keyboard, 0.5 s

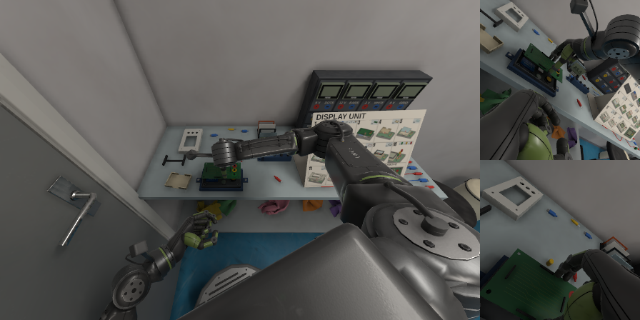R -59 525 409, -1 100 1, 1 -1 100, 64, tips 15 5 125, 23 82 126, 6 85 126, -10 43 56, -22 41 51. L -59 480 156, 97 19 15, 20 -25 -95, 10, tips 17 -29 106, 18 -65 108, 6 -43 74, -10 -40 66, -21 -39 60. Base. Head -25 49. Camera 596, 0 76 65, 100 0 0

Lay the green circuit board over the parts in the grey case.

R> a2 f17 s6 x15
